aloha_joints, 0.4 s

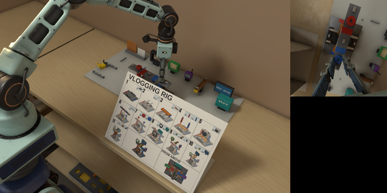R joints -8 56 -45 73 40 66 17, 613 -180 164, 1 -1 -100, 84 54 0, 25. Torso joints 420. Base. Camera -197 -658 912, 60 41 -69, 61 -79 5
[-0.139, 0.971, -0.793, 1.281, 0.691, 1.155, 0.301, 0.18, 0.420, 0.000, 0.000, 0.000]

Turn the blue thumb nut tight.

[-0.202, 1.037, -0.946, 1.281, 0.834, 1.226, 1.176, 0.00, 0.421, 0.000, 0.000, 0.000]
